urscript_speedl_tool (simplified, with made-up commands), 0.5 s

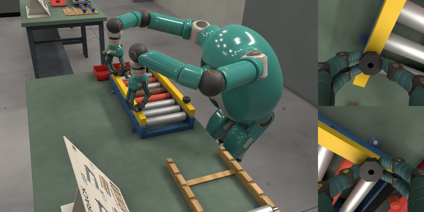R -194 678 1461, 0 100 0, -83 0 56, 24, tips 0 -22 145, 12 19 146, -12 20 145. L -62 678 1125, 1 100 0, 76 0 64, 24, tips 0 22 145, 12 -21 146, -12 -19 145. Base. Camera 796, 2 51 86, 100 -3 0

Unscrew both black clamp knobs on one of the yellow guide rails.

right: speedl(in_tool([-0.001, -0.001, -0.001, -0.01, 0.01, -1.94]), a=5)
right: rq_move(236)
right: set_thumb([0.000, 0.000, 0.000])
right: set_index([0.000, 0.000, 0.000])
right: set_middle([0.000, 0.000, 0.000])
left: speedl(in_tool([-0.001, 0.002, -0.001, 0.00, 0.00, -1.95]), a=5)
left: rq_move(235)
left: set_thumb([0.000, 0.000, 0.000])
left: set_index([0.000, 0.000, 0.000])
left: set_middle([0.000, 0.000, 0.000])
set_base([0.000, 0.000, 0.000])
